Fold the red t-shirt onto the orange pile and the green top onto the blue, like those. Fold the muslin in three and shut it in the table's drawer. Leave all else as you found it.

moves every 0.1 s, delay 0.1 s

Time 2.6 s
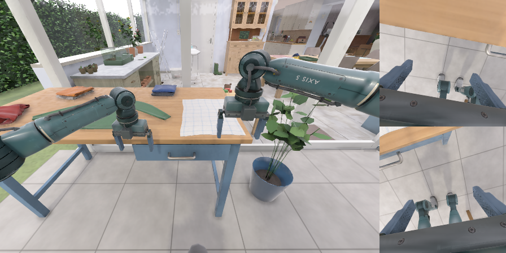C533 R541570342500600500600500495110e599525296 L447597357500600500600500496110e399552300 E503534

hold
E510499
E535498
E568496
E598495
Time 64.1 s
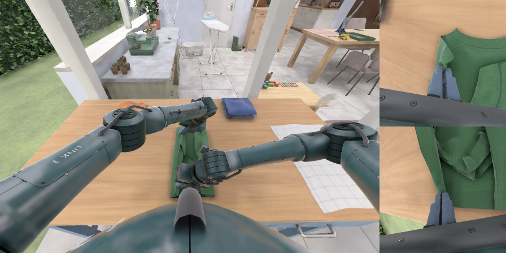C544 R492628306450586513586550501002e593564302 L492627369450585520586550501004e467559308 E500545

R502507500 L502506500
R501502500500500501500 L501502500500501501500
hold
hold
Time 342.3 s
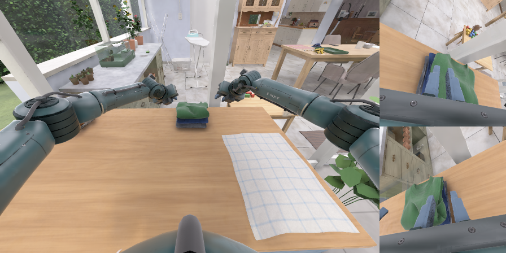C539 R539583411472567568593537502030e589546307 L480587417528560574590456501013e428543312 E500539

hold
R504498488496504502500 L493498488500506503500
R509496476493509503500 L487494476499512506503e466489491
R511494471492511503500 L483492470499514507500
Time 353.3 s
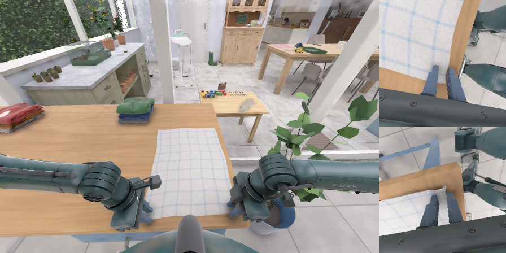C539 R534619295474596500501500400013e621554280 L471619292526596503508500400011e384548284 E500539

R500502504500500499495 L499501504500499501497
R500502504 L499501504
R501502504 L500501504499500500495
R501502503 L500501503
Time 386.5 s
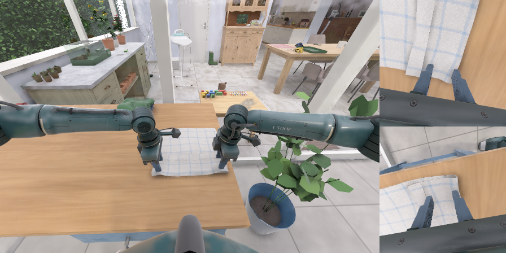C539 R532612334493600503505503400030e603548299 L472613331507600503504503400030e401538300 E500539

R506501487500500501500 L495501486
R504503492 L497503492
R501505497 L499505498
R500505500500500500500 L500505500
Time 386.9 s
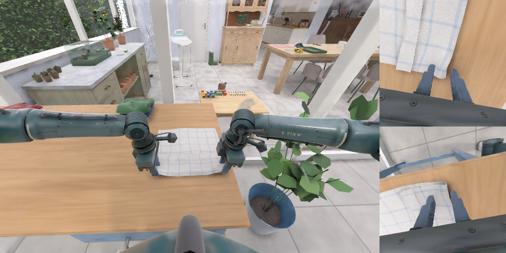C539 R534613330492600503505503400030e606548297 L470614328509600504504504400030e398539298 E500539

hold
hold
hold
R500503499500500500503 L500503500
R500506499500500500504 L500506499500501500504
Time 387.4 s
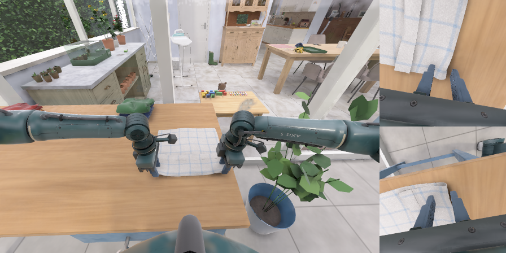C539 R534614330491600503505504400030e606548297 L470614328508600504504504400030e399540299 E500539

R500507498 L500507499
R500507499 L500507500500500500500
R500506499 L500506500
R500505500 L500505500
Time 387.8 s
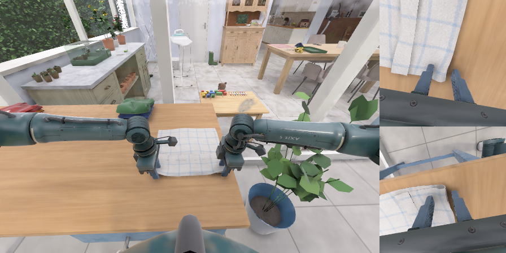C539 R534617329491600503505504400034e606550297 L470617327508600504503504400034e399541299 E500539

R500505500 L500504500
R500505500 L500504500
L500503500
hold
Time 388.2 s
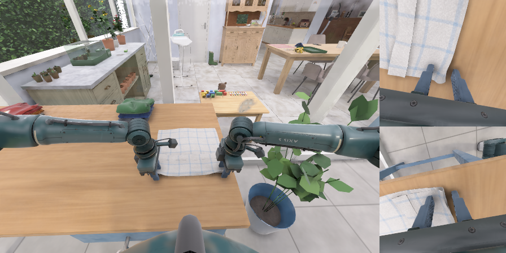C539 R534619329492600503505504400034e605550297 L470619327508600504503504400034e399542299 E500539

hold
R500500500500500500495 L500500500500500500495
hold
hold
hold
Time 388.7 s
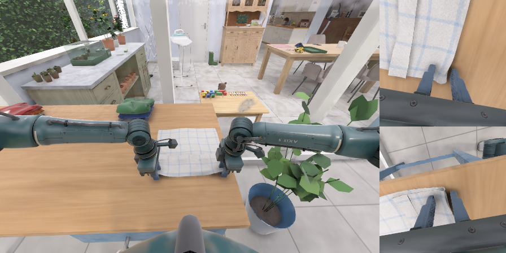C539 R534619329492600503505504400029e605550297 L470619327508600504503504400029e399542299 E500539

R500501500500500500495 L500501501500500500494
R500501501
R500501501500500500495 L500501500500500500495
L500501501
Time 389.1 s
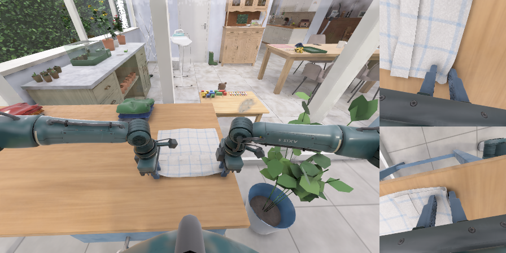C539 R534619330492600504505504400021e605550297 L470619328508600504503504400020e399542299 E500539

R500501501499500500494 L500501501499500500495
L500501501
R500501502500500500494 L500501502500500500494
hold
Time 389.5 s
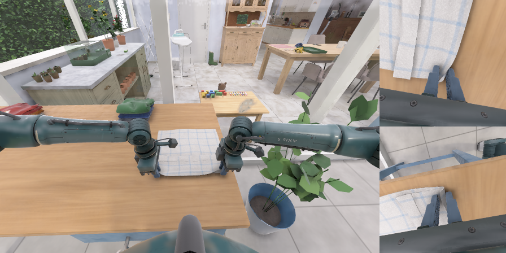C539 R534619330492600503505503400011e605550297 L470619328508600503503503400011e399542299 E500539

R500501502
R500500501500500500495 L500500501500500500495
R500500501
hold
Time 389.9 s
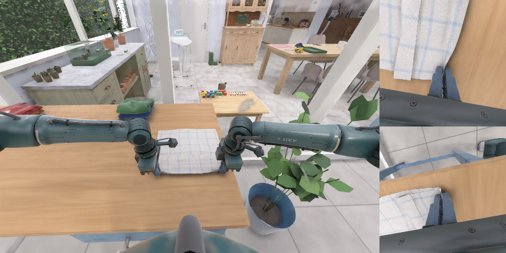C539 R534619330492600503505504400003e605550297 L470619328508600504503504400002e399542299 E500539

R500500501
hold
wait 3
R501496499500501502500 L500496499500500498500
R501491498500501503500 L499491498500500497500
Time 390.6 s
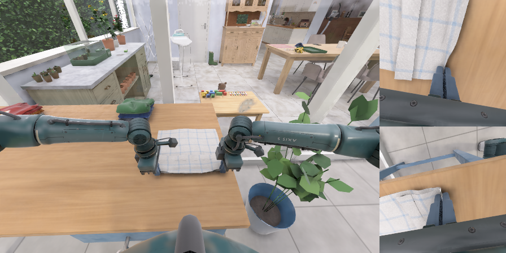C539 R534618330491600503504504400003e606550297 L470618328509599504503504400002e399542299 E500539

R501489498500501504500 L499489498500500497500
R500489497 L499489497500500497500
R501488494499501502500 L499488494
R500486491 L500487490499500499500
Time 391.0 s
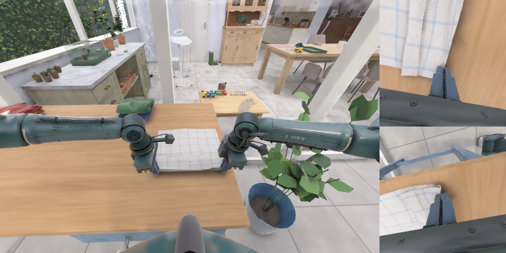C539 R534613328486599503503503400003e609549295 L470613326514599504503504400002e395540296 E500539

R500486489499500500500 L500486489498500500500
R500486489498499500500 L500486489
R500486489498500500500 L499486489
R500486489 L500486489499500500500e497490497
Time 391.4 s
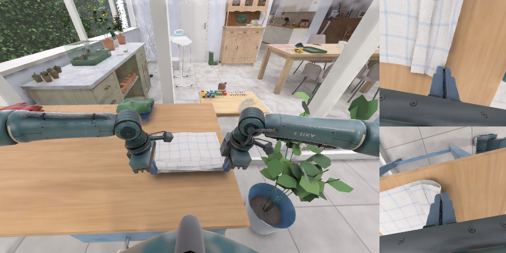C539 R534607324486599501503502400003e610546294 L470607322514599502503502400002e394538295 E500539

R500486489499500500500 L500485489498500500500
R500486489498500500500 L500486489
R500487487 L499487487498500500500
R500487485498500499500 L499488485498500500500
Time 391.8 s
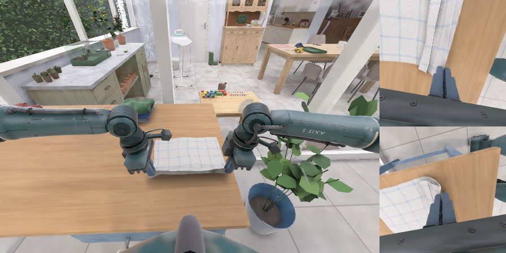C539 R534601319486599500503500400003e612544292 L470601317514599500504500400002e392535293 E500539

R500488484497500500500 L500488484498500500500
R501488484497500500500 L500488484497500500500
R501488484497500500500 L500488485497500500500
R500488484 L499489484497500500500
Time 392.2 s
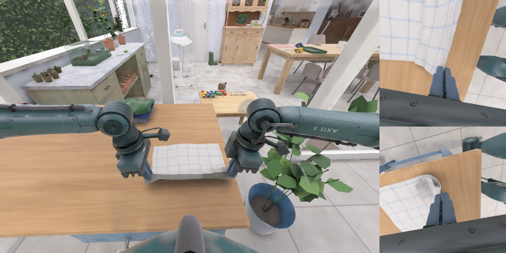C539 R534596312486599496503496400003e613542291 L470596310514599497504496400002e390533291 E500539

R500488485498500500500 L499488484
R500489484497500500500 L500488484498500500500
R500491483497500499500 L500491483497500500500
R500494482497500499500 L500494482497501500500
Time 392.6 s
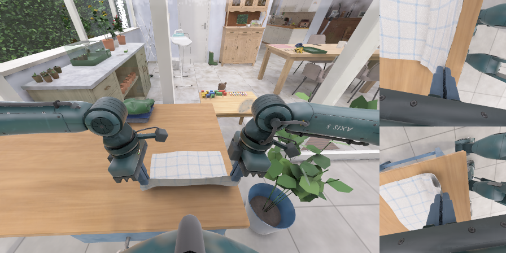C539 R534591305487599493502493400003e614540290 L470591303514599494504493400002e389531290 E500539

R500495482497499500500 L500495482497500500500e498495497
R500495482e502494497 L499495482497500501500
R500495482498500500500 L499495482
R500495481497500500500 L500495481498500500500
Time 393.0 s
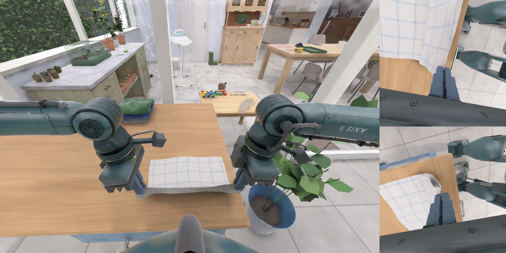C539 R534589297487599490503490401003e615538289 L470589295514599490503490401002e388529289 E500539

R500495481497500500500 L500495481497500500500
R500495484497500500500 L500495484497500500500
R500496493 L500496493
R500497503 L500497503
